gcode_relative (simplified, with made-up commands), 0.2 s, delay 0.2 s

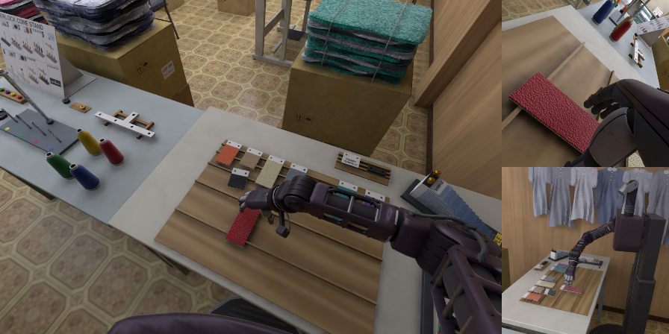R 382 73 833, -1 -1 -100, 19 98 -1, 77, tips 12 -6 104, 18 84 105, 3 84 105, -11 85 102, -23 82 89. Base. Head 15 54. Camera 121 18 1438, 56 15 -81, 26 -96 0

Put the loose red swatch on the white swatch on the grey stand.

G91 G1 X0.8 Y1.9 Z-0.8 A0.0 B0.0 C0.0 S77.2
